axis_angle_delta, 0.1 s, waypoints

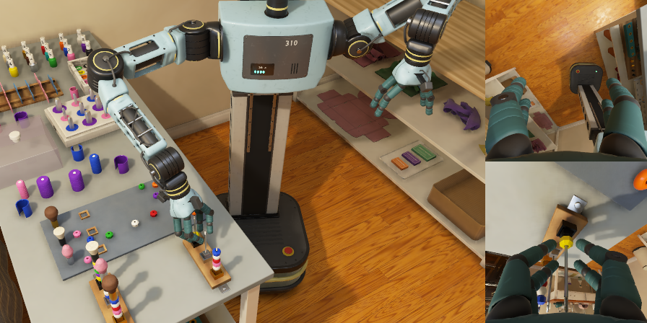R 517 -242 65, 26 33 -91, -79 61 0, 27, tips 18 -21 131, 19 22 131, -19 20 131, -19 -20 131. L 386 277 361, 0 0 -100, 0 -100 0, 112, tips 19 66 131, 19 -66 131, -19 -66 131, -19 66 131. Base. Camera 1333 -246 1076, -73 10 -68, 10 99 4

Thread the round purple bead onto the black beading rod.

right position: -5.3 -5.0 1.5; rotation: -0.35 0.38 -0.86 7.0; gripper: 2.7; thumb: 0.0 0.0 0.0; index: 0.0 0.0 0.0; middle: 0.0 0.1 0.0; ring: 0.0 -0.1 0.0
left position: 0.0 0.0 0.0; rotation: -0.03 -1.00 0.04 0.1
base: 0.0 0.0 0.0
